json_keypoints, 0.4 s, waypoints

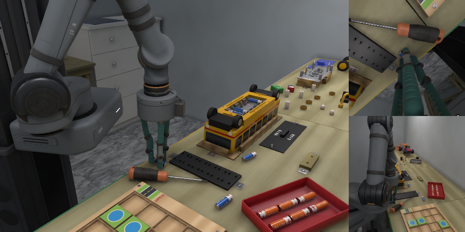R 306 1 17, -1 -1 -100, -56 -83 1, 22. Base. Camera 467 -644 461, -16 89 -42, 98 17 0
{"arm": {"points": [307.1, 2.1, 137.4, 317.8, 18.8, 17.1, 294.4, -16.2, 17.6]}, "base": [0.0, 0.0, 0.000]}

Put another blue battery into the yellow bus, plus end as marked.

{"arm": {"points": [311.6, 6.6, 183.5, 315.8, 13.5, 63.3, 304.8, -3.2, 63.7]}}
